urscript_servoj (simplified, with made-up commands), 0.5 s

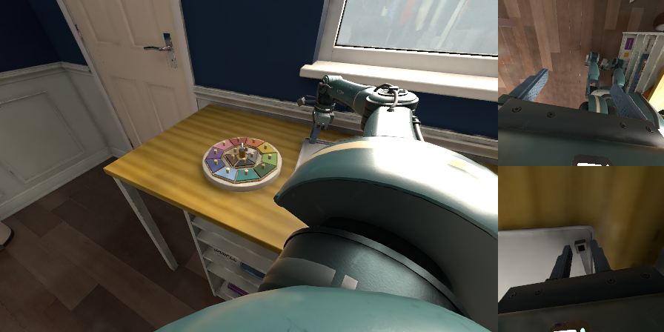R joints 67 87 -77 41 -79 82 -74, 289 -761 29, 7 3 -100, 45 -89 0, 33. L joints 12 140 24 100 -32 108 -154, 277 311 423, 0 0 -100, 0 -100 0, 110. Torso joints 372. Base. Head -52 40. Camera 82 -67 445, 47 -60 -64, -79 -61 0
right: servoj([1.1762, 1.5150, -1.3483, 0.7086, -1.3811, 1.4234, -1.2935])
right: rq_move(179)
left: servoj([0.2019, 2.4367, 0.4171, 1.7392, -0.5526, 1.8845, -2.6925])
left: rq_move(0)
set_torso([0.372])
set_base([0.000, 0.000, 0.0000])
set_head([-0.9092, 0.6987])

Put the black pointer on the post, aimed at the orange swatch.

right: servoj([1.1560, 1.5041, -1.3578, 0.6914, -1.3575, 1.4025, -1.3043])
left: servoj([0.1994, 2.4402, 0.4192, 1.7380, -0.5508, 1.8838, -2.6917])
set_base([0.000, 0.000, 0.0002])
